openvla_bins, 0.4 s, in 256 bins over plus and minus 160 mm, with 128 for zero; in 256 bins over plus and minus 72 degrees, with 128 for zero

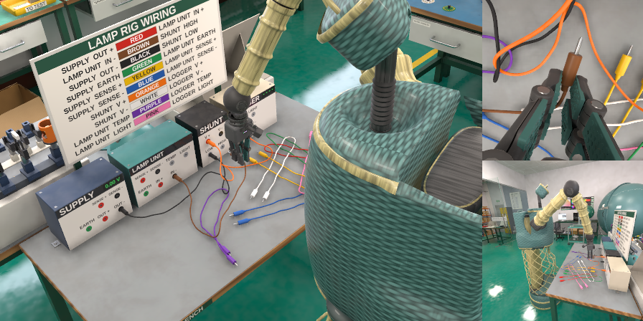R -2 -14 1932, 5 76 65, 72 -48 51, 13. Base. Camera 2064, -8 -78 -62

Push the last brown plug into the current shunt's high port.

130 123 182 128 128 128 0 128 128 128
